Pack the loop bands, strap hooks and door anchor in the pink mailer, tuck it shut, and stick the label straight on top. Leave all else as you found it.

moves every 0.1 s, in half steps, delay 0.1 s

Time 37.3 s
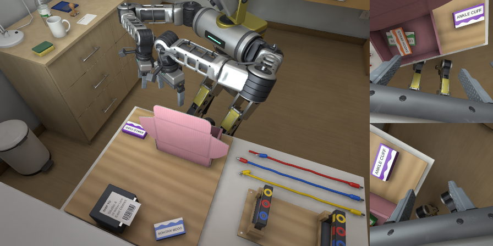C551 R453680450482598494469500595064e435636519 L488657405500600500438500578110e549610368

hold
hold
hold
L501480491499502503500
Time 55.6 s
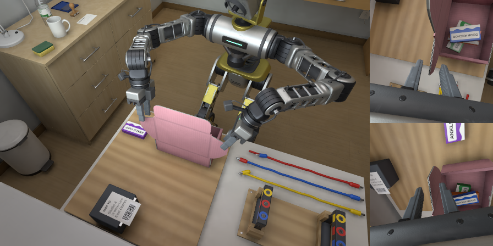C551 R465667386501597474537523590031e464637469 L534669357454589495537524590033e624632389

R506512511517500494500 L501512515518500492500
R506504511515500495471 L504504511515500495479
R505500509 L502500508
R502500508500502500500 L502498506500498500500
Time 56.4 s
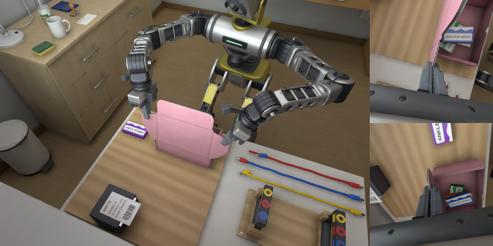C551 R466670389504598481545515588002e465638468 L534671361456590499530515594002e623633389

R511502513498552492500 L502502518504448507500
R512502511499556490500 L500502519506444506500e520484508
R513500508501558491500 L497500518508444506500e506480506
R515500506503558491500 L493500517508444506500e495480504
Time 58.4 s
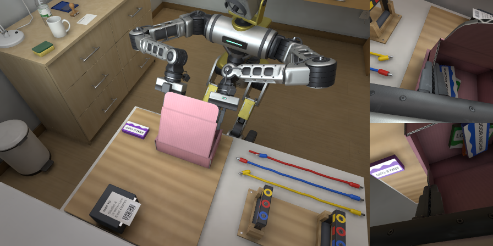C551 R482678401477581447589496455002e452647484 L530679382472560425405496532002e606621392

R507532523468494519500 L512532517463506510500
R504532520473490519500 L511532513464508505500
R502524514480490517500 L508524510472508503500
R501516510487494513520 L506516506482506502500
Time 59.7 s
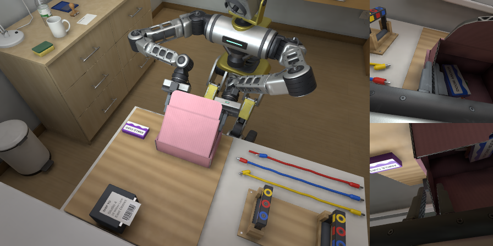C551 R484685408469558425593501463022e447657496 L533687386463531412408501539002e593628391

R510480524502498499500
R511482522506494492500
R510482524510492484500
R516474535519492473500
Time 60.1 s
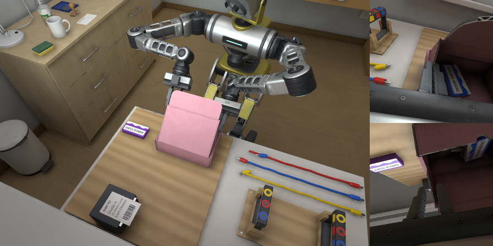C551 R487680413473561426594498465022e446655499 L533687386463531412408501539002e593628391

R523462545526494462505
R531448545532500456500
R538440538536508455528
R546434519539516458500e516446451
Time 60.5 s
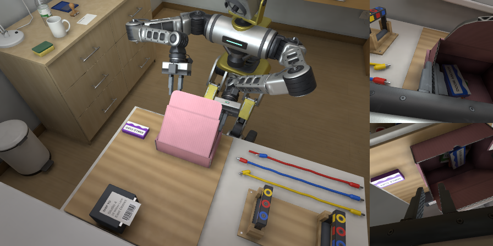C551 R492671422494579439591479465042e444649504 L533687386463531412408501539002e593628391

R550432498538524462530
R551436471538532469500
R550446448534540476505
R546462428529548486500
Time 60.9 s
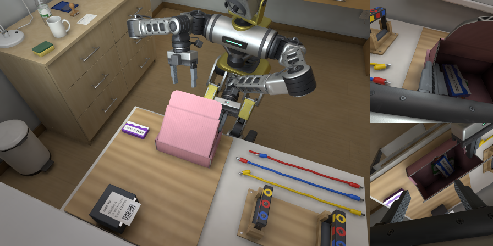C551 R502657419507592463575470441089e450638489 L533687386463531412408502539002e593628391

R537476421525552492500
R527492422520556496500
R519504429515558499500
R510514446509554501500
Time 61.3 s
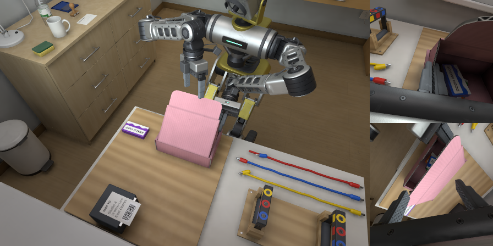C551 R510653404501598478544480412089e466628470 L533687386463531412408502539002e593628391

R503522463505548503500
R501530483499534503500
R503536497491520505500
R504538511483508507500
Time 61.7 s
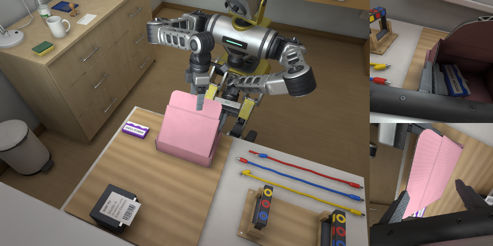C551 R511658397494598481516483403089e475627463 L533687386463531412408502539002e593628391

R505540515478502509500
R504546511474500511500
R502548508472500511500
R501540502477498507500
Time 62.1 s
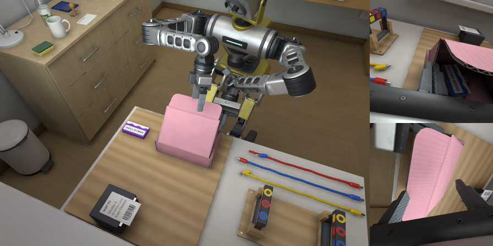C551 R513666401486593467515469406089e469630466 L533687385464530412408502538002e593628391

R501526497485498505500
R501510496494498502500
R501498496503498497500
R499486496513498494500
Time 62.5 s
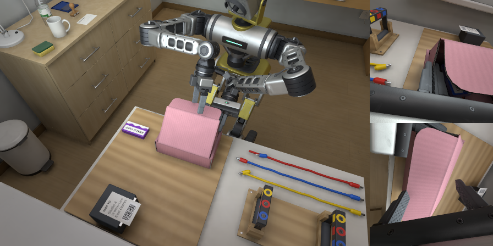C551 R513670401483590460516463409089e467632468 L533687385464530412408502538002e593628391

R498480494518500492500
R498482494517500493500
R499488496511498494500 L499500503501502502520
R499492498
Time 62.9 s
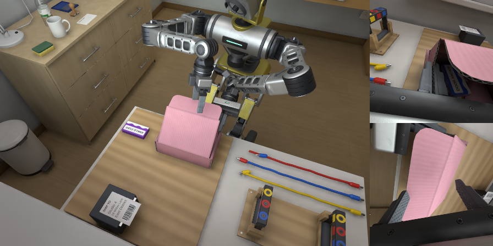C551 R513666400488595472514474405089e469631466 L533687385464531412408502538002e593628391

hold
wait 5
R497502499
hold
hold
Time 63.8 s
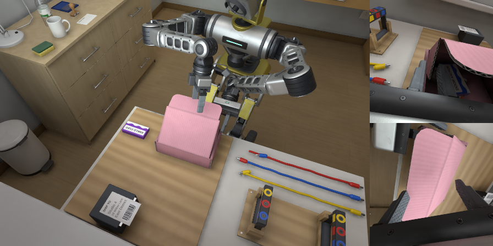C551 R513666400489596473515474405089e470630466 L533687386463530412408501539022e593628391

hold
R497502499500500500500 L505496509
L511490520e493490504
R499502498 L512488525
L512490523499500498500
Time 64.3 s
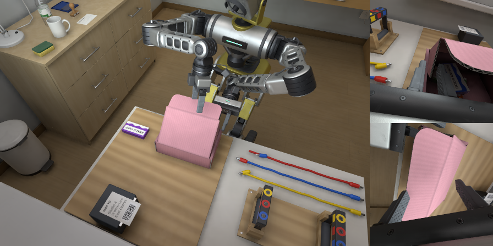C551 R512666400489596473515475404089e470630466 L534686388463531412408501539022e593627391

L509496516501502489500
L507498508501504477500
L511496507500510462500
L519492506500516449500e525448513
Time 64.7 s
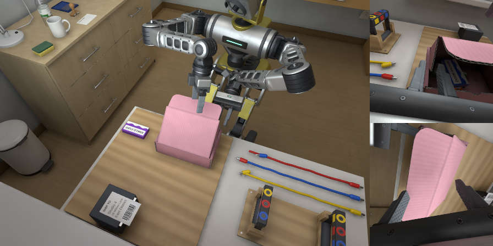C551 R512666400489596473515475404089e470630465 L536685391464534413409509541022e592625392

L526486502503522444500e546436519
L528478497504524442500e563434519
L532468489505528444500e582436526
L532460483505530444500e595442528
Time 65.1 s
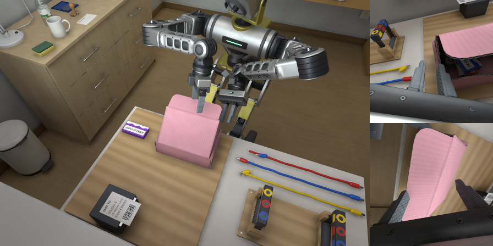C551 R512666400489596473515475404089e470630465 L541682392468548419426541553022e601613396

L531452477505532446500e605454531
L527446474506536448504e604468536
L522440472507540451500e601492526
L515438468508544453507e584512513
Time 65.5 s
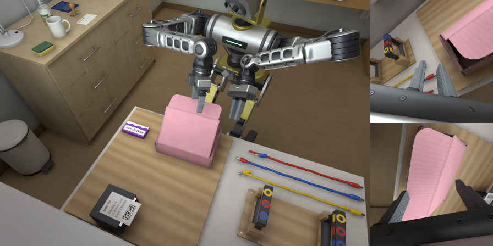C551 R512666400489596473515475404089e470630465 L548672388472564428462561569022e622603403

L507442464507546456500
L498446463507550458500
L486452464507552462500
L476460464507554464505
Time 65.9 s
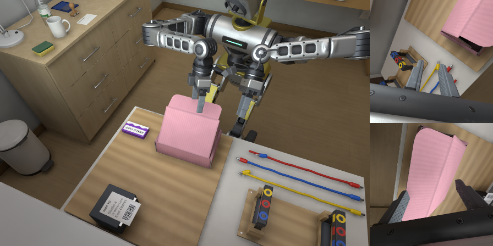C551 R512666400489596473515475404089e470630465 L550659380472577442507562578029e636605405

L465474465507556468500
L455486466507556470504
L444502470507558475500
L434516473505560477500e433512475
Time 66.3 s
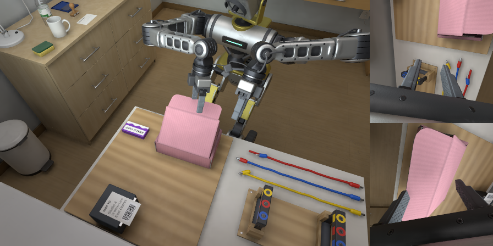C551 R512666400489596473515475404089e470630465 L543653373472586458551550570038e630606402

L427530475506560481500e427518475
L422542479505562484500e417530472
L416558481506562487500e413544471
L413568484505562490503e408554475
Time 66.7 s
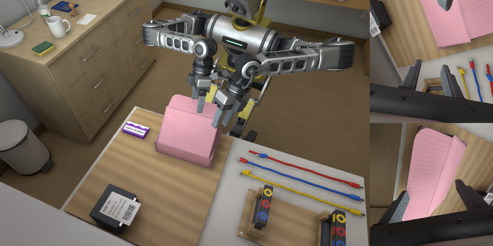C551 R512666400489596473515475404089e470630465 L527658368470593476583537542038e614610397

L412578489504564492500e406562482
L413584492504564494500e403570492
L418588495506562498500e399576499
L423590496506560500500
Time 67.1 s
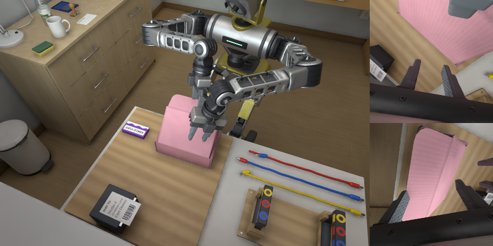C551 R512666400489596473515475404089e470630465 L509674365470595495595530502041e593623393

L432592499504550501500
L444592503503538503500
L465576509499522504500
L485558511499510503500
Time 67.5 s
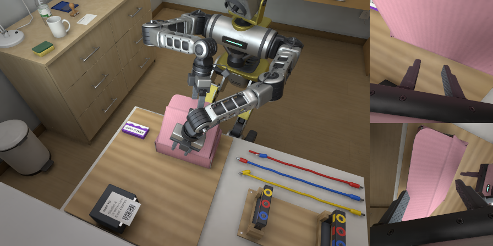C551 R512666400489596473515475404089e470630465 L494694366470595511589532469041e572641397

L497530511
L503514510
hold
L501500502
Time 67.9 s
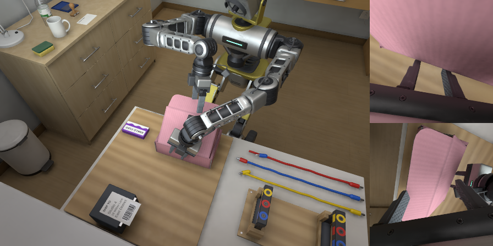C551 R512666400489596473515475404089e470630465 L493702368470595512588533464041e572645397

hold
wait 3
L499500498
hold
hold
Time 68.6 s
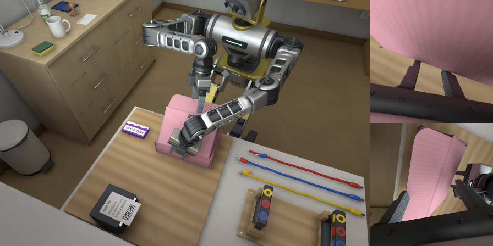C551 R512666400489596473515475404089e470630465 L493702368470595512588532464041e572645397

hold
R499502498490500503500
R499502498480500509500
R500504500465500516500
R500508500454500519500
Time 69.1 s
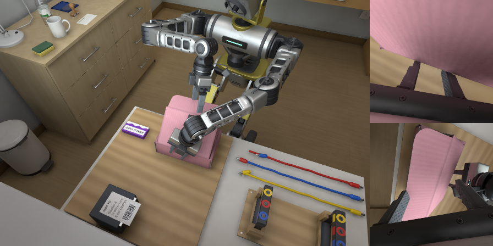C551 R512666400486593467515469406089e468630467 L493702368470595512588532464041e572645397

R500518500452500520500
R499528496459500515500
R496538489
R491544480502500499500
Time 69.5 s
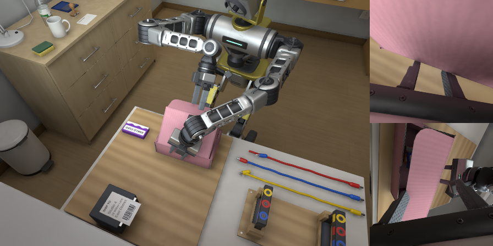C551 R513669400475576440521443420089e464632470 L493702368470595512588533465041e572645397

R489544474524500490500
R489540474541500483500
R490534476550498478500
R491532480550498480500
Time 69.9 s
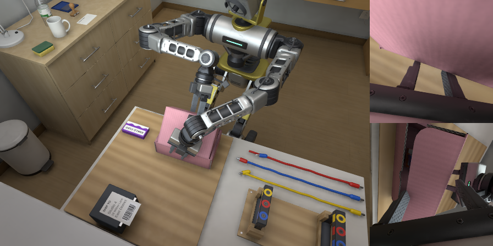C551 R511677396480585451518454413089e466636467 L493702368470595512588532465041e572645397

R493532485541500483500
R496534489526500489500
R498540494506498498500
R500544500490500503500
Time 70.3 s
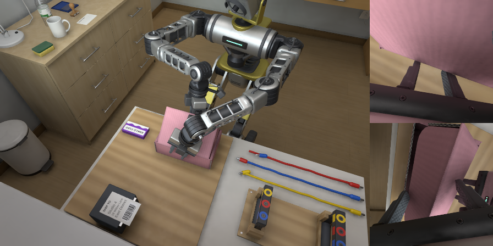C551 R510684393492597479514480403089e472639462 L493702368470595512588532465041e572645397

R505542509487506504497
R511536513492514501508
R517526513504528492500
R523518512512540486500 L499500498
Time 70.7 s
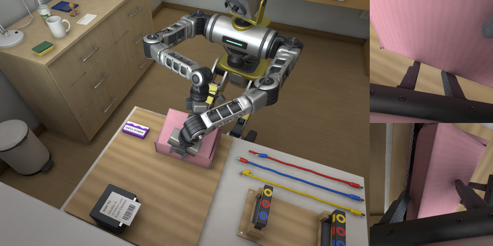C551 R511691394490596473509474404088e469643463 L493702368470595512588532465041e572645397

R526518508517548482500 L498496494
R528524508517548482500 L497488490
R525528507517538486500 L496470487
R518530505514526491500 L493458485
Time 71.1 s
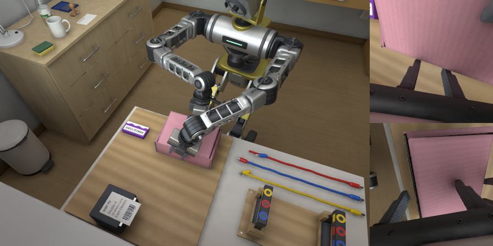C551 R515695396494599484475483405088e473646460 L492701367470595512588532465041e571645398

R511524503509514495500 L494458489
R505518503 L498468494
L501482496
hold
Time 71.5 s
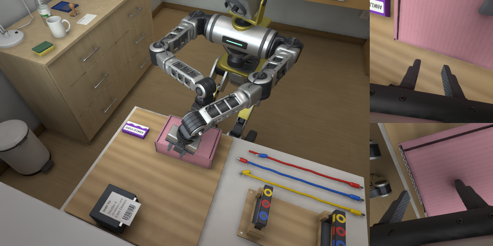C551 R518699396497600491462490408088e476648458 L491693365470595512588533464041e566643401

R503500503
R503492503
R501484502
R500478500
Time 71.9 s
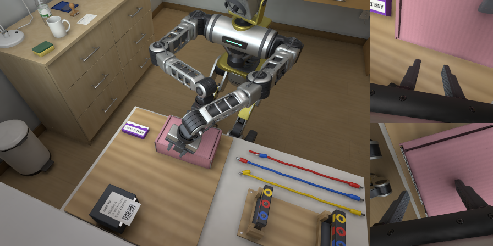C551 R518698396497600491462491408088e476648458 L491692365470595512588532464041e566642402

R500486500
hold
hold
R500480500 L510484499
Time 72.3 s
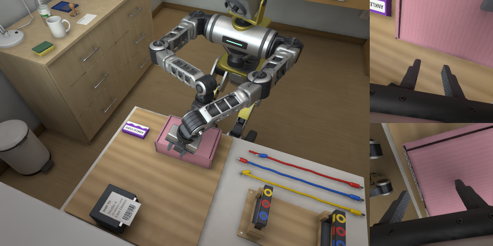C551 R518695396497600492462491408088e476647458 L491692365470595512588532464041e566642402

R500460500 L525468498e540468474
R500452500 L551454500
R500458500 L575450505499500498500
R500472500 L597460508
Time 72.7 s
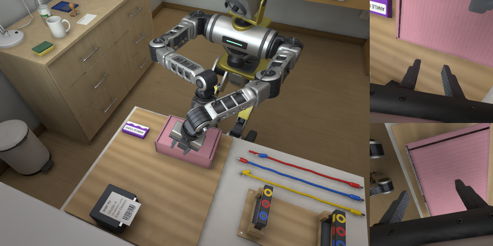C551 R518689396497600492463491408088e476643458 L497686365470595512588532464041e574637397

L608478515
L612498522e633482476
Re500492500 L614510526e628488488
L614514528e623496498
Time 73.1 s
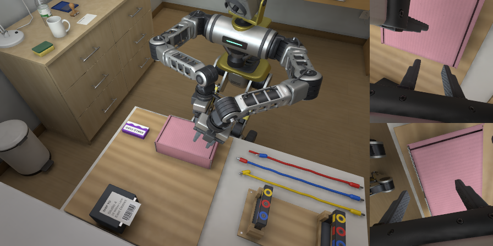C551 R518685396497600492463491408088e477642458 L519681368470595511588532464041e602630389

L614514528
L610514527
L603512525503500501500
L580512520
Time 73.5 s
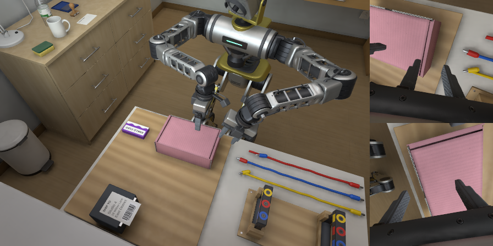C551 R518685396497600492462491408088e476641458 L542684374470595511588532464041e628631390

L552510512
L525506507
hold
hold
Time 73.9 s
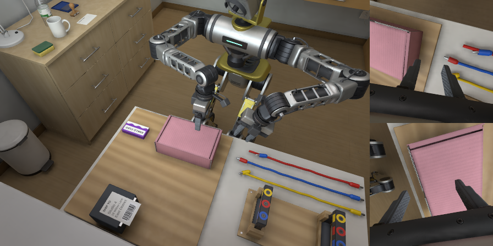C551 R518685396497600492462491408088e476641458 L555686377469594512588533465041e640634393

hold
B505500495
B517500483
B533499467
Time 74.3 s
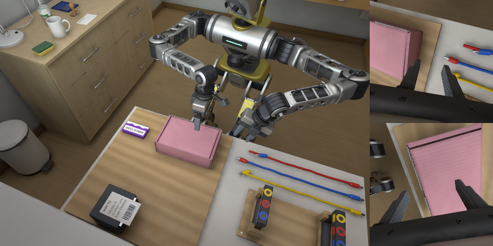C551 R516685396497600491462491408088e476641458 L553685377469594512587533464041e639634393

L495504497 B545498454
R496502499 B548498451
B542498457
B529499470
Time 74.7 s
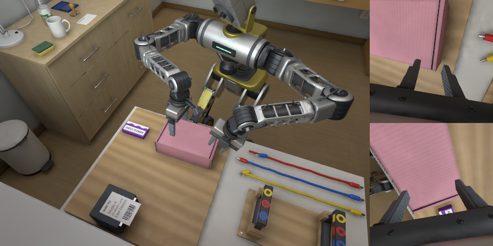C551 R492685389496600492450491414088e462641456 L526686365472595516582533453041e616634372

hold
R504498501 L504498501
hold
hold
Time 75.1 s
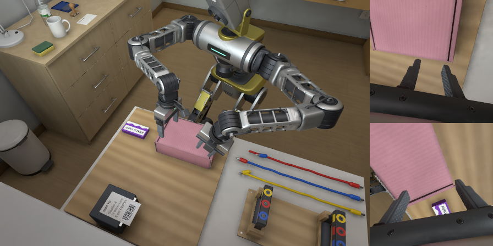C551 R486685388496600492447491416088e455641456 L519686362472595517580533450041e605634363

hold
hold
R490500516502496499472 L484504490496494508500
R477500533506490498460 L465510478493484517500
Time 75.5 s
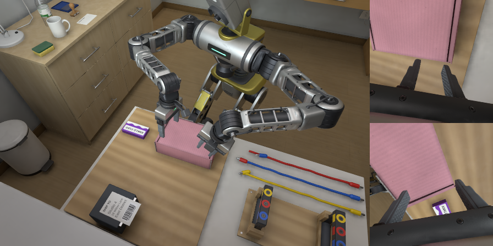C551 R485685388495600492447491416088e456641456 L518686362471594517580533450041e605634364

R461500555507482496460 L443518462488474529500
R453500568509476495460 L424522449486466540497
R455500561510480497464 L415522439484462547500e494520496
R469500542508486498500 L413520434485460551500e485518494
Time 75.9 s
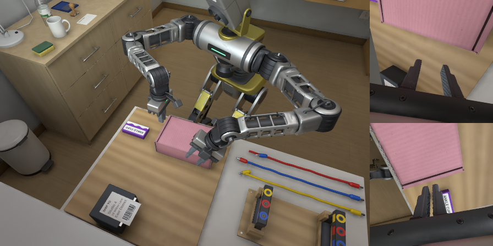C551 R477685400499600497459497409000e448642464 L505690353448586500580548463038e605637363

R486500521 L415516425488460554500
R496500508502498499500 L415512420492462553500
L421508418495468554500
L423502420495470554500
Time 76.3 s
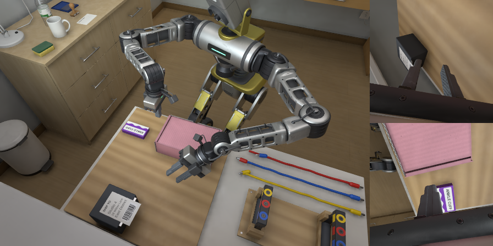C551 R474685404500600500463500407000e444642469 L487693337424560477565574479038e600643361

L429500422496472554500
L432496425498474553500
L445500434500476546500
L459502450501482535500
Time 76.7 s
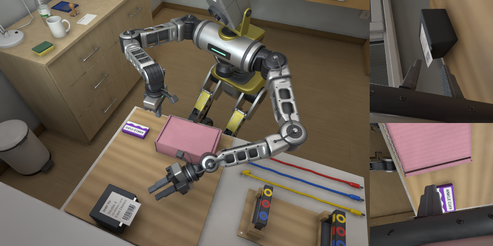C551 R474685404500600500463500407000e444642469 L472693322413528460536593487038e590664362

L477504469500488521500
L493502485499494509500
R500500500
hold
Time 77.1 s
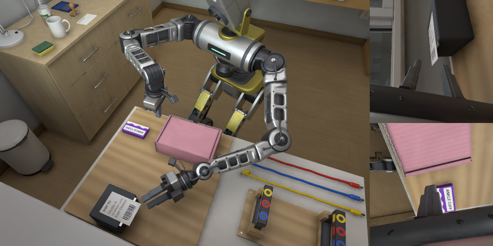C551 R474685404500600500463500407000e444642469 L468693316413517454524596490038e583678367

hold
hold
hold
R501500502 L501500502
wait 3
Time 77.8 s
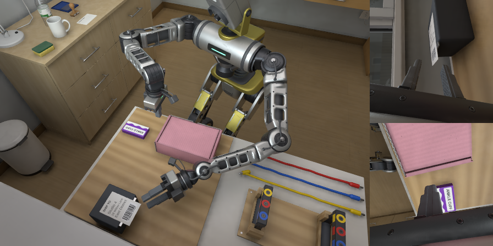C551 R474685404500600500463500407000e444642469 L468693317413517454524596489038e583679367

L492504494500498500500
L482506489
L470506485
L462506481501500502500
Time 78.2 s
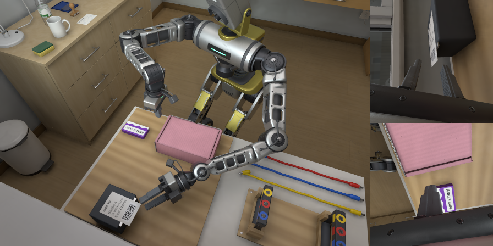C551 R474685404500600500463500407000e444642469 L465694315413517454524597490038e581679367

L465506482
L477506487
R502500499 L489502493
L497500499500500500462
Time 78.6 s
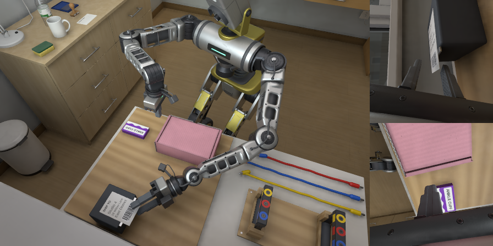C551 R474685404500600500463500407000e444642469 L459695311413516454523597490038e572678368

hold
L500500500
hold
hold
hold
